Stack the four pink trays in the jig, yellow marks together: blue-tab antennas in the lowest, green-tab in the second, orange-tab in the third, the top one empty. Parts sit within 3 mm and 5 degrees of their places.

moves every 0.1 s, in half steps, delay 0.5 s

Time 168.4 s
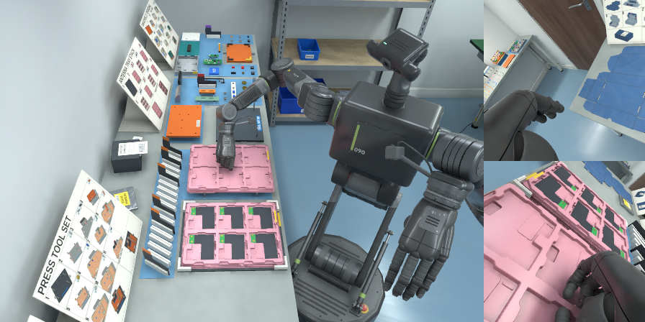C542 R500767533500600497503497400004t518533606i518560608m506544568r490540561l479540555e554696602 L580653350500600500554500584096t515512623i521394624m504394625r487393622l472396602e648657390

R503458458502498496500m500501498r499501499l500501499e475488494
R501464432e458492488
R503480407502500499500e436490478
R504492390r500502499l500501499e417488466
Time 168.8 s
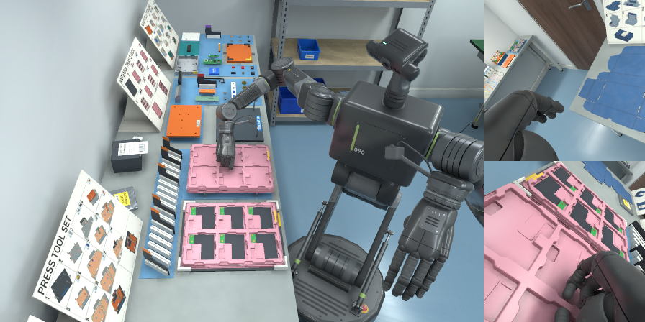C542 R500766533501600497503497400004t518533606i519559608m506544565r490541558l479540553e554696603 L580653350500600500554500584096t515512623i521394624m504394625r487393622l472396602e648657390

R506498382e406486456
R506498382e404486445
R506498382e406486433
R506498382e406488421 Le500500500
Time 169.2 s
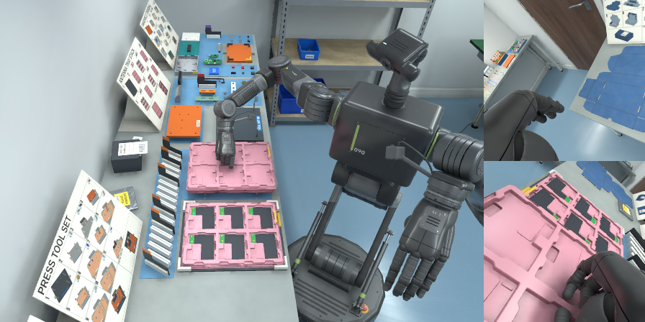C542 R500758525503600498505498400004t518533606i518559608m506545562r490541557l478541551e548693601 L580653350500600500554500584096t515512623i521394624m504394625r487393622l472396602e648657390

R507496379e410484412
R505496383
R507500384
R506500389
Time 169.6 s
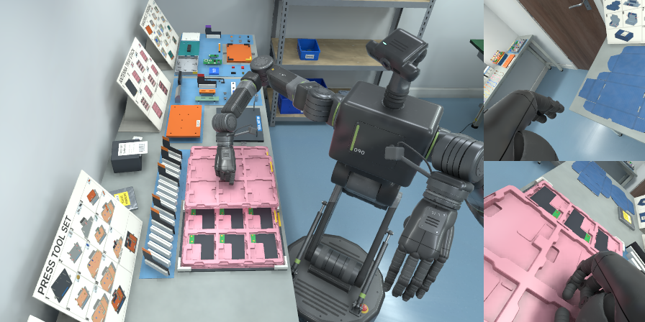C542 R501757501504600499505499400004t518533607i518559608m506545562r490543556l478542551e529690592 L580653349500600500554500584096t515512623i521394624m504394625r487393622l472396602e648657390

R507512410
R504524437498500501500
R501528467
R499522491
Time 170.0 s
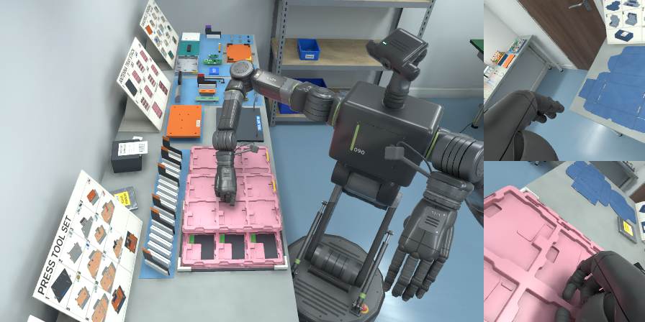C542 R502758475504600499505499400004t518533607i518559608m506545562r490543556l478542550e509686572 L580653349500600500554500584096t515512623i521394624m504394625r487393622l472396602e648657390

R501512502
hold
hold
hold
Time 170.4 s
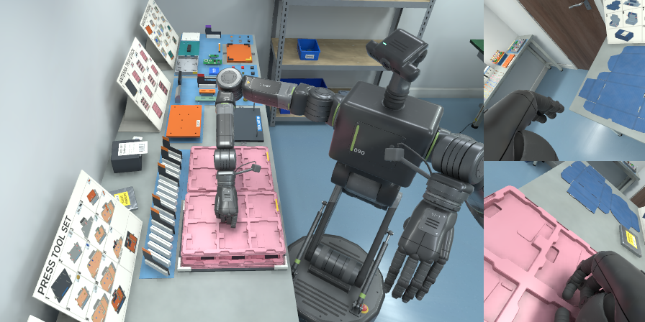C542 R503761456504600499505499400004t518533607i518559608m506545562r490543556l478542550e499683552 L579653349500600500554500584096t515512623i521394624m504394625r487393622l472396602e648657390

hold
hold
hold
R504496502
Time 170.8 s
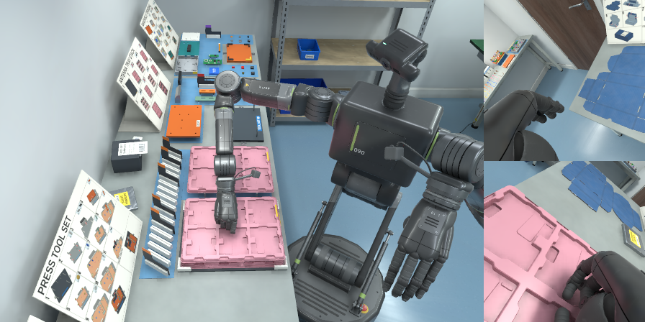C542 R502764454504600499505499400004t518533607i518559608m506545562r490543556l478542550e498684550 L579653349500600500554500584096t515512623i521394624m504394625r487393622l472396602e648657390

hold
hold
hold
R502502499
R502508499499500503500
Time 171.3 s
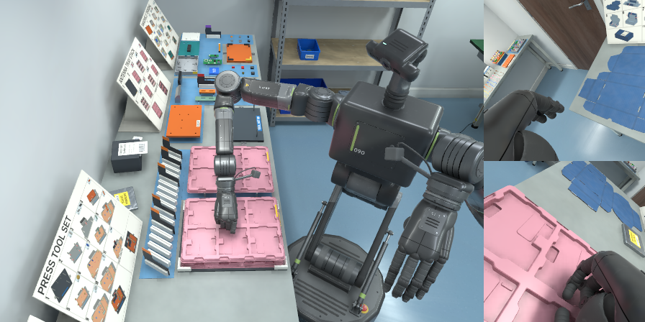C542 R502764454503600499505499400004t518533607i518559608m506545562r490543556l478542550e498684550 L580653349500600500554500584096t515512623i521394624m504394625r487393622l472396602e648657390

R503512501
R503514501
R503514501
R503512501
R503510501
